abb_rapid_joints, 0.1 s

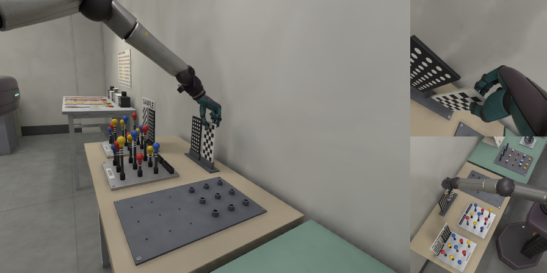R joints -35 71 -27 55 2 24 18, 748 228 1007, 4 -24 -97, 99 16 0, 17, tips 15 31 125, 23 63 126, 6 63 125, -10 40 66, -22 39 60. Torso joints 864. Base. Camera 369 -553 1208, 40 87 -27, 91 -40 8
MoveAbsJ [-35.1,71.3,-26.8,54.9,1.7,24.4,17.8], vmax, fine, tool0;
g_MoveTo 16.7;
Set_thumb [15.3,31.2,124.7];
Set_index [23.3,62.6,125.6];
Set_middle [6.1,63.1,125.3];
Set_ring [-9.8,40.1,66.4];
Set_little [-21.6,39.3,60.0];
Set_torso [863.8];
Set_base [0.0,0.0,0.0];

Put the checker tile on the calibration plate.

MoveAbsJ [-35.1,72.1,-26.8,54.7,1.7,23.7,18.2], vmax, fine, tool0;
g_MoveTo 15.8;
Set_thumb [15.2,31.6,124.7];
Set_index [23.4,62.2,125.6];
Set_middle [6.1,62.4,125.3];
Set_ring [-9.8,40.1,66.5];
Set_little [-20.9,39.3,59.4];
Set_base [-0.1,-0.2,0.0];
